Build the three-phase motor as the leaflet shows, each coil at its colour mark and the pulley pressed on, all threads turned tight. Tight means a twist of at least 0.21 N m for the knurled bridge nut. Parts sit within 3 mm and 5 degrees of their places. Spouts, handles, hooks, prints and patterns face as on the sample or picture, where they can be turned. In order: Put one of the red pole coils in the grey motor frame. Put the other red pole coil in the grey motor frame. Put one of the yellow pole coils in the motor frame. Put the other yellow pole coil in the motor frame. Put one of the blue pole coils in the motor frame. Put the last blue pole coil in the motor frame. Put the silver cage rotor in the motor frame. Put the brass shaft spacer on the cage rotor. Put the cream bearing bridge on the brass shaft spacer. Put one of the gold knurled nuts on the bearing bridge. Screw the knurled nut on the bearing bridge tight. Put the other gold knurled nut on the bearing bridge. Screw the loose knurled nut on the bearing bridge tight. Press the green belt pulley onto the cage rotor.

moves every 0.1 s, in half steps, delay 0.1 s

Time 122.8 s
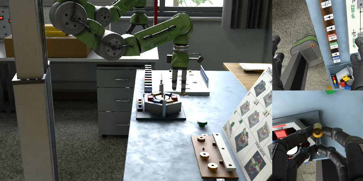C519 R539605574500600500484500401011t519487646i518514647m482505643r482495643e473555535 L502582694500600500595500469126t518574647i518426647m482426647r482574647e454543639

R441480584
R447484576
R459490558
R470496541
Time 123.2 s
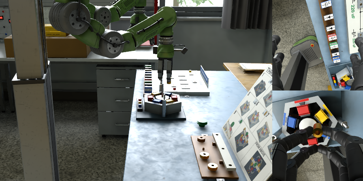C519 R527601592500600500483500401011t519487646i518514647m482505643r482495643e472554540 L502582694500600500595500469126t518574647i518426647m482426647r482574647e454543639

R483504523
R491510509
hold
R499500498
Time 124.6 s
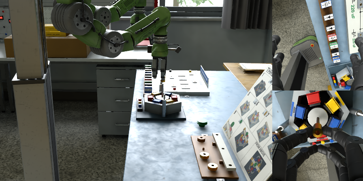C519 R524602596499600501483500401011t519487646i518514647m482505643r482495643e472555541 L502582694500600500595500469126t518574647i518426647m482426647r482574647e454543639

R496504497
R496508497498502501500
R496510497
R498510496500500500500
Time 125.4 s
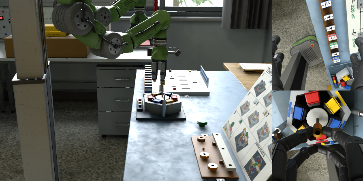C519 R524606596499600500482500402011t519487646i518514647m482505643r482495643e472556541 L502582694500600500595500469126t518574647i518426647m482426647r482574647e454543639

R499508498
R499508498
R496510497
R496510497
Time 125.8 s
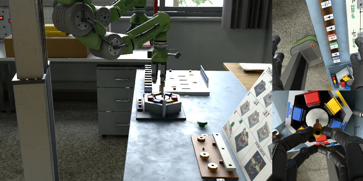C519 R523609596499600500482500402011t519487646i518514647m482505643r482495643e472557541 L502582694500600500595500469126t518574647i518426647m482426647r482574647e454543639

R499508498
R499508498
R499510498
R499510498
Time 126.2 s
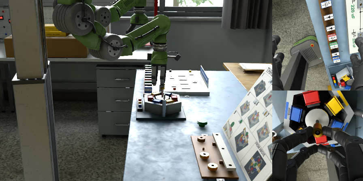C519 R523611596499600500482500402011t519487646i518514647m482505643r482495643e471558541 L502582694500600500595500469126t518574647i518426647m482426647r482574647e454543639

R499508498
R498508496
R498510496
R498510496
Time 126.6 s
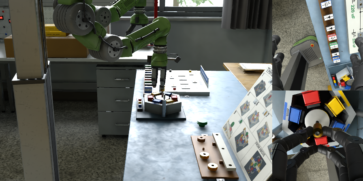C519 R523613596499600500482500402011t519487646i518514647m482505643r482495643e471559540 L502582694500600500595500469126t518574647i518426647m482426647r482574647e454543639

R497508499
R497508499
R499510498
R498510496
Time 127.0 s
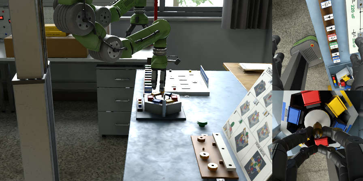C519 R523616596499600500482500402011t519487646i518514647m482505643r482495643e471559540 L502582694500600500595500469126t518574647i518426647m482426647r482574647e454543639

R498508496
R499508498
R499510498
R499510498
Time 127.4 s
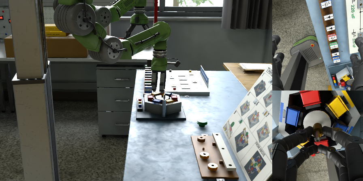C519 R523618596499600500482500402011t519487646i518514647m482505643r482495643e471560540 L502582694500600500595500469126t518574647i518426647m482426647r482574647e454543639

R499510498
R499508498
R496508497
R496506497
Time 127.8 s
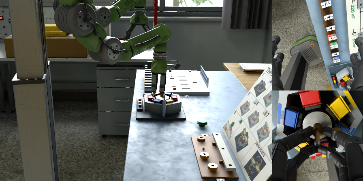C519 R523620596499600500482500402011t519487646i518514647m482505643r482495643e471561540 L502582694500600500595500469126t518574647i518426647m482426647r482574647e454543639

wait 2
Rt500513494i500480491m500488494r500512494
Rt500504498i500493497m500496498r500504498
R499498498t500499500i500501500m500501500r500499500
R499496498t500499500i500501500m500501500r500499500
R499488498t500499500i500502500m500501500r500499500
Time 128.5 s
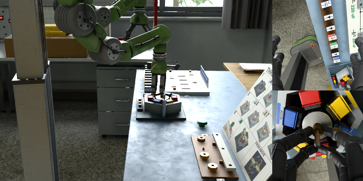C519 R523620596499600500482500402014t519485647i518515647m482507644r482493644e471561540 L502582694500600500595500469126t518574647i518426647m482426647r482574647e454543639

R501480497t500498500i500502500m500502500r500498500
R507466496500504500500t500495500i500505500m500507501r500493501
R521456493500512500500t500489500i500510500m500515502r500485502
R550462483500528500500t500489500i500511500m500517502r500483502
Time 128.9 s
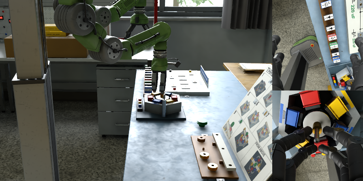C519 R525615596499600500480500402022t519481647i518519647m482511644r482489644e472559541 L502582694500600500595500469126t518574647i518426647m482426647r482574647e454543639

R576476468500544500500m500514502r500486502
R584490446500552500500m500508501r500492501
R578500422500554500500
R562508403499550498500m500502500r500498500
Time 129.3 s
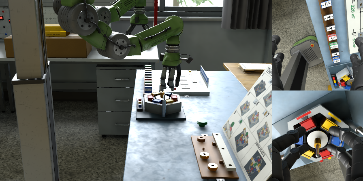C519 R541611587499600500449500414041t519472647i518528647m482527647r482473647e481557541 L502582694500600500595500469126t518574647i518426647m482426647r482574647e454543639

R547512393499544498500
R537512387499540498500
R532512385499536498500
R530516386499534498500
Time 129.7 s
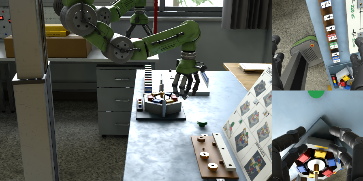C519 R552613564499600501424500436041t519472647i518529647m482528647r482472647e481559533 L502582694500600500595500469126t518574647i518426647m482426647r482574647e453543639

R528516387497534499500
R528514387497534499500
R527514386499534498500
R527514386499534498500
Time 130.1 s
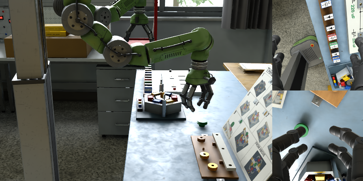C519 R558617539500600501409500458041t519472647i518529647m482528647r482472647e483560526 L502582694500600500595500469126t518574647i518426647m482426647r482574647e454543639

R527512386497532499500
R528512387497532499500
R527514390497532499500
R524512401497530499500
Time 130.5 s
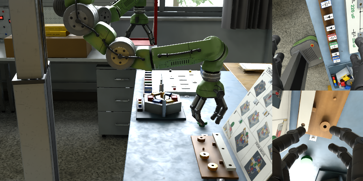C519 R565620514500600501402500482041t519472647i518529647m482528647r482472647e489559519 L502582694500600500595500469126t518574647i518426647m482426647r482574647e453543639

R521510416499526498500
R515506435499520498500
R511502453499514498500
R506502469498510501500
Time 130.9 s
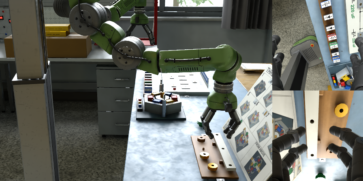C519 R569623497500600501400500500041t519472647i518529647m482528647r482472647e494557514 L502582694500600500595500469126t518574647i518426647m482426647r482574647e453543639

R501502481498506501500
R502500490
hold
hold
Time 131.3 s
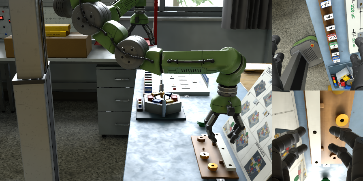C519 R570623494500600500400500504041t519472647i518529647m482528647r482472647e496556512 L502582694500600500595500469126t518574647i518426647m482426647r482574647e453543639

hold
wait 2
R496498502
hold
R498498501
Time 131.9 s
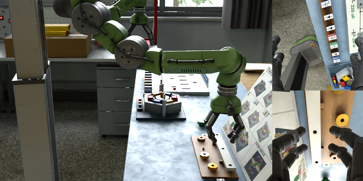C519 R570623494500600500400500504041t519472647i518529647m482528647r482472647e495557513 L502582694500600500595500469126t518574647i518426647m482426647r482574647e453543639

hold
hold
R503516501t500501500i500499500r500501500
R506534503t500504499i500493499m500494499r500506499
R506540503t500501500i500498500m500499500r500501500
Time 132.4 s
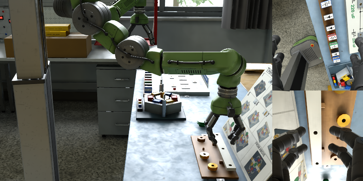C519 R571627494500600500400500504038t519473647i518527647m482527646r482473647e497557513 L502582694500600500595500469126t518574647i518426647m482426647r482574647e453543639

R505538502501498497500
R503530501i500502500
R498520501
hold
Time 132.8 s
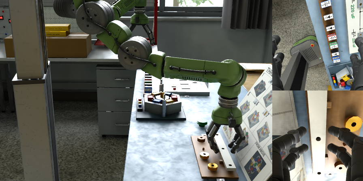C519 R572634495500600500400500503038t519473647i518527647m482527646r482473647e498557512 L502582694500600500595500469126t518574647i518426647m482426647r482574647e453543639

R497502499500500500500
hold
R498498501
Rt500503500i500497500m500497500r500503500
Rt500509500i500492500m500492500r500508500
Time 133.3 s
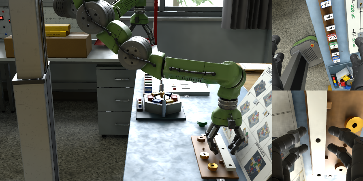C519 R572634495500600500400500503037t519474647i518527647m482527646r482473647e498557512 L502582694500600500595500469126t518574647i518426647m482426647r482574647e453543639

Rt500506500i500494500m500494500r500506500
Rt500509497i500487496m500487496r500513496
Rt500519491i500471487m500472487r500528487
Rt500530484i500458476m500459476r500541476
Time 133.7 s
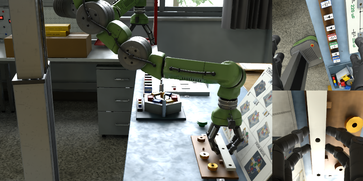C519 R572634495500600500400500503023t519481646i518520646m482520645r482481645e498557512 L502582694500600500595500469126t518574647i518426647m482426647r482574647e453543639

Rt500531483i500457474m500458474r500542474
Ri500458474m500459475r500541475
hold
Rt499529484
hold
R498494501
R496480505
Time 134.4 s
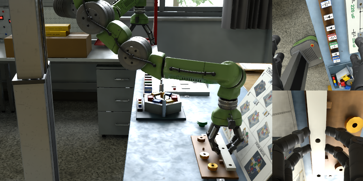C519 R572634495500600500400500503021t518482645i518519645m482519645r482482645e498557512 L502582694500600500595500469126t518574647i518426647m482426647r482574647e453543639

R491462514
R480452543
R468452572
R460458590
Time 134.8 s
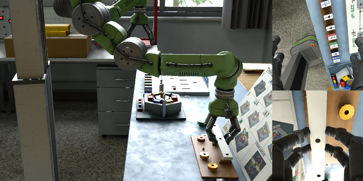C519 R568625504501600500400501503021t518482645i518519645m482519645r482482645e491559517 L502582694500600500595500469126t518574647i518426647m482426647r482574647e453543639

R455464599
R454468604
R454470604501498502500
R455470603
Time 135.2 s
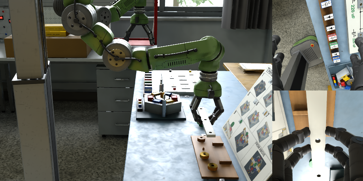C519 R559618526501600500400501502021t518482645i518519645m482519645r482482645e481561524 L502582694500600500595500469126t518574647i518426647m482426647r482574647e453543639

R454470601501498502500
R453470602e473494521
R454470604e479490520 Le500500500
R455470603
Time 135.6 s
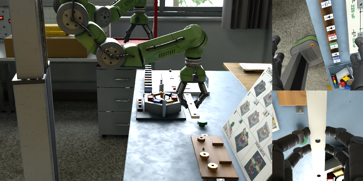C519 R549611548501600499400501501021t518482645i518519645m482519645r482482645e475560528 L502582694500600500595500469126t518574647i518426647m482426647r482574647e453543639

R454470601501498502500
R454468604
R455468603502498499500
R454470601
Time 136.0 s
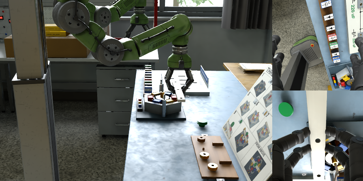C519 R539605571501600499400501500021t518482645i518519645m482519645r482482645e473559534 L502582694500600500595500469126t518574647i518426647m482426647r482574647e454543639

R454472600
R459478592
R464488581
R474508557501498502500
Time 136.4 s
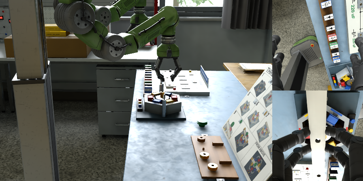C519 R530601591501600499400501500021t518482645i518519645m482519645r482482645e474557541 L502582694500600500595500469126t518574647i518426647m482426647r482574647e454543639

R484520534
R491522514
R496518502
hold
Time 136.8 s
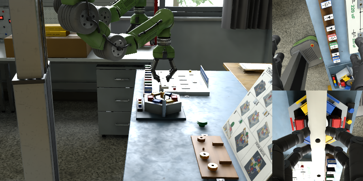C519 R528605596500600499400500499021t518482645i518519645m482519645r482482645e474559543 L502582694500600500595500469126t518574647i518426647m482426647r482574647e453543639

hold
hold
R499498498
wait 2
R500498496
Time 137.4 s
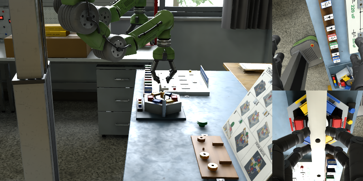C519 R528606596500600500400500499021t518482645i518519645m482519645r482482645e474559543 L502582694500600500595500469126t518574647i518426647m482426647r482574647e453543639

hold
R498498496
hold
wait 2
R498502496500502500500
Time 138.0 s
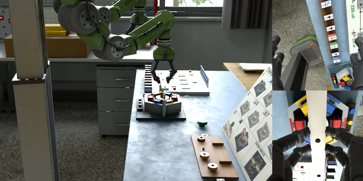C519 R528606596500600500400500499021t518482645i518519645m482519645r482482645e474559543 L502582694500600500595500469126t518574647i518426647m482426647r482574647e453543639

R498506496
R498508496
R498508496
R498508496
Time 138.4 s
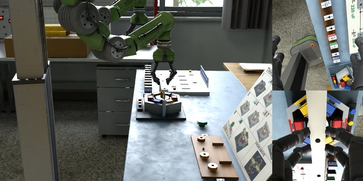C519 R528608596500600499400500500021t518482645i518519645m482519645r482482645e474560542 L502582694500600500595500469126t518574647i518426647m482426647r482574647e453543639

R499506498
R499508498
R497508499t501529485i499458474m499459476r499540476
R497508499i499458474m499459476r499540476
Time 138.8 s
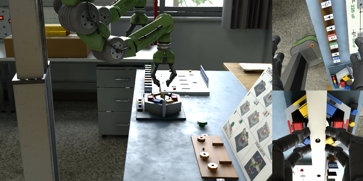C519 R528610596500600499400500500021t518482645i518519645m482519645r482482645e474560542 L502582694500600500595500469126t518574647i518426647m482426647r482574647e453543639

R499508498i499458473m499459475r499541475
R498508496i499458473m499459475r499541475
R498508496i499458473m499459475r499541475
R498508496i499458474m499459476r499541476
